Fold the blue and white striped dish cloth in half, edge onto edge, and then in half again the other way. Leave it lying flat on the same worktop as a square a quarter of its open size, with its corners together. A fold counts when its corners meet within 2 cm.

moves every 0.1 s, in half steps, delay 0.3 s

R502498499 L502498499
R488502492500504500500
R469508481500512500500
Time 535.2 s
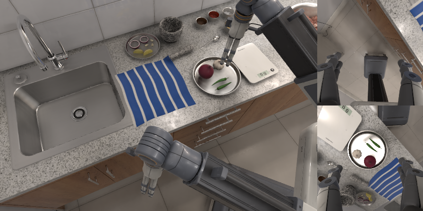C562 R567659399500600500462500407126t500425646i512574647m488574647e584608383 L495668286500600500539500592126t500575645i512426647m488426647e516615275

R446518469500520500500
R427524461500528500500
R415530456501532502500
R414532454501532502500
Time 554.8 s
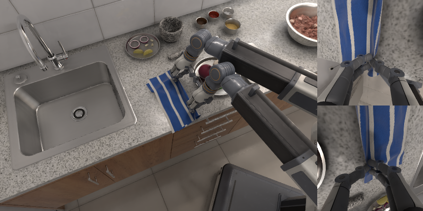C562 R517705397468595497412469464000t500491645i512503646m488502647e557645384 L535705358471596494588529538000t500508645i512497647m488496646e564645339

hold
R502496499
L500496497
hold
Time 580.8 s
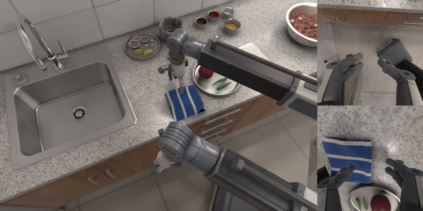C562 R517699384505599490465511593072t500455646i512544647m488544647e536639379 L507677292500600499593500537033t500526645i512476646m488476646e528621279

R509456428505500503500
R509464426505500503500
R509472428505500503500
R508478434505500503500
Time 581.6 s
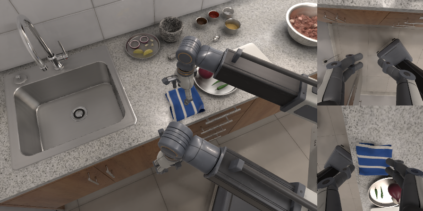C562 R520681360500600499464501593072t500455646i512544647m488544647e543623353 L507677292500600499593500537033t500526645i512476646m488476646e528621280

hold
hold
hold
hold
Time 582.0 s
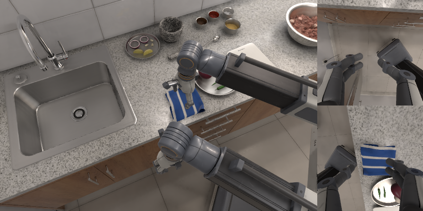C562 R520680356500600500464500593072t500455646i512544647m488544647e544622348 L507677292500600499593500537033t500526645i512476646m488476646e528621280

R503498500
hold
hold
hold
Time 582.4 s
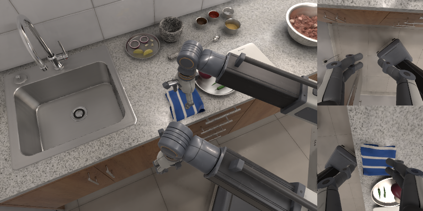C562 R520680356500600499464501593072t500455646i512544647m488544647e544622348 L507677292500600499593500537033t500526645i512476646m488476646e528621279

R516506513501500502500t500492500i500509500m500509500
R531514529t500483500i500517500m500517500
R548526543
R556536550500498500500
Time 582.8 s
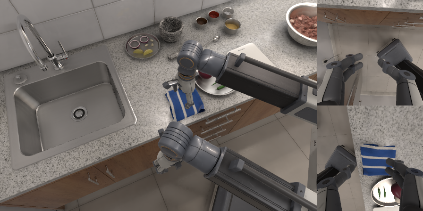C562 R520681356500600499464501593072t500455646i512544647m488544647e544622348 L507677292500600499593500537033t500526645i512476646m488476646e528621279

R555540548
R546538540
R533532527
R521524516503498500500
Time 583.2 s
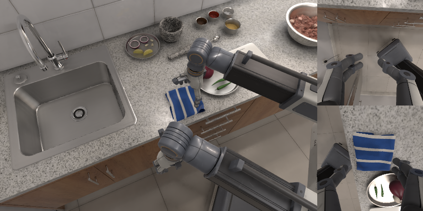C562 R530687366500600500463500593104t500439646i512560647m488560647e552627355 L507677292500600500593500537033t500526645i512476646m488476646e528621279

R512512508
hold
hold
hold
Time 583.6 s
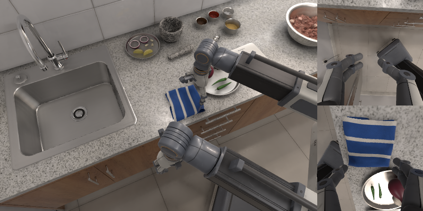C562 R536694372499600500463499593105t500438646i512561647m488560647e559633360 L507677292500600499593500537033t500526645i512476646m488476646e528621279

hold
hold
R500496497
hold
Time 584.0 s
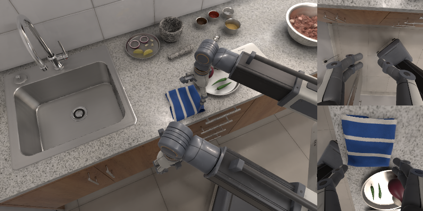C562 R536694372499600501463499593105t500438646i512561647m488560647e559634360 L507677292500600499593500537033t500526645i512476646m488476646e528621280

hold
hold
R503508497t500502500i500499500m500499500
R506526498499502498500t500508501i500495501m500495501
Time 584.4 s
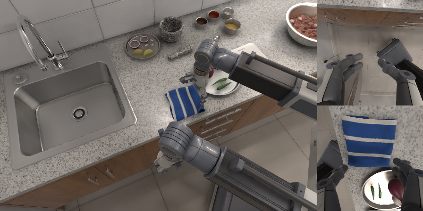C562 R536694372499600501463499593105t500438646i512561647m488560647e559634359 L507677292500600499593500537033t500526645i512476646m488476646e528621280

R507538496t500502500i500499500m500499500
R509536498t500507501i500495501m500495501
R512530498t500499499i500499499m500500499
R511526501t500502500i500497500m500498500
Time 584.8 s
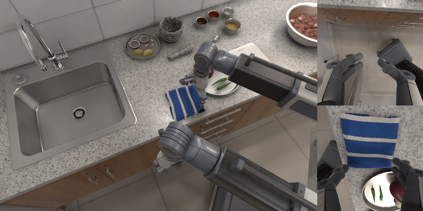C562 R536698371500600500463500593099t500442646i512558647m488558647e559636359 L507677292500600499593500537033t500526645i512476646m488476646e528621279

R508522501t500497499i500501499m500501499
R506514501
R504508499
R503506500i500501500
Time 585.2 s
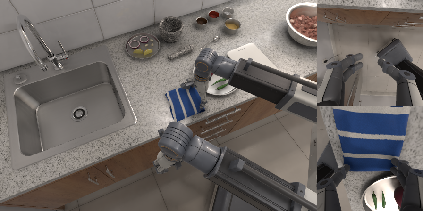C562 R538705371500600500463500593096t500444646i512556647m488557647e561642359 L507677292500600499593500537033t500526645i512476646m488476646e528621279

R502504499
R502504499
hold
hold
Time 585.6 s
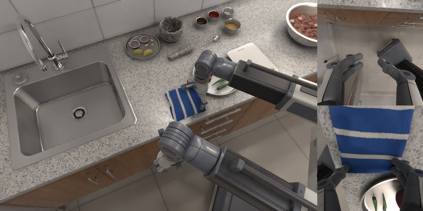C562 R539708372500600500463500593099t500442645i512557646m488557647e561645360 L507677292500600499593500537033t500526645i512476646m488476646e528621279

hold
R502498499
R502502499
R502504499
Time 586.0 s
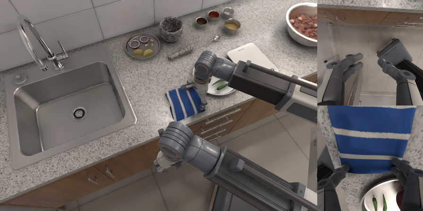C562 R539708372500600500463500593099t500442645i512558646m488557647e561645360 L507677292500600499593500537033t500526645i512476646m488476646e528621280

R502504499
R502504499
hold
hold
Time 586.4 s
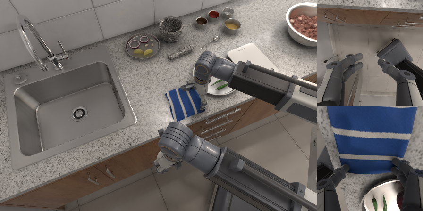C562 R539709372500600500463500593099t500442645i512558646m488558646e561646360 L507677292500600499593500537033t500526645i512476646m488476646e528621280

hold
R502490499m500499501
R502480499498498501500
R502460499
